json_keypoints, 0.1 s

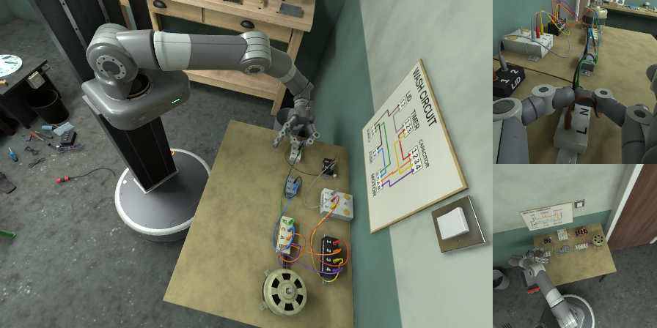R 528 408 60, 63 -74 -23, -75 -66 7, 0, tips 0 -12 159, 30 98 175, 0 7 161, -30 98 175. Base. Camera 706 -200 760, -31 45 -84, 71 70 11
{"arm": {"points": [452.3, 496.8, 86.8, 535.6, 414.5, 59.1, 520.6, 401.3, 60.4], "thumb": [0.0, -11.8, 159.2], "index": [30.3, 97.7, 174.7], "middle": [0.0, 6.9, 161.3], "ring": [-30.3, 97.7, 175.0]}, "base": [0.0, 0.0, 0.000]}

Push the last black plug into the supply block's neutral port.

{"arm": {"points": [448.8, 498.8, 83.7, 531.8, 416.5, 54.7, 516.9, 403.3, 56.2], "thumb": [0.0, -6.3, 155.6], "index": [30.3, 109.3, 169.1], "middle": [0.0, -0.1, 157.3], "ring": [-30.3, 109.3, 168.5]}}
